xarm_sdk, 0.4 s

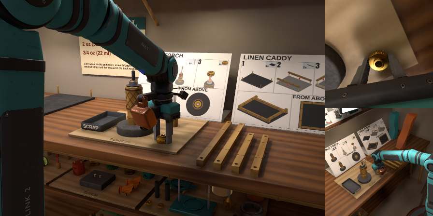R 644 -134 26, 0 0 -100, -55 -84 0, 42. Camera -226 -294 364, 95 18 -26, 18 -98 -2
arm.set_servo_cartesian([643.8, -133.6, 25.6, -180.0, 0.0, -33.1])
arm.set_gripper_position(322)

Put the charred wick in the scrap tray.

arm.set_servo_cartesian([644.0, -133.4, 30.7, -180.0, -0.1, -33.1])
arm.set_gripper_position(446)
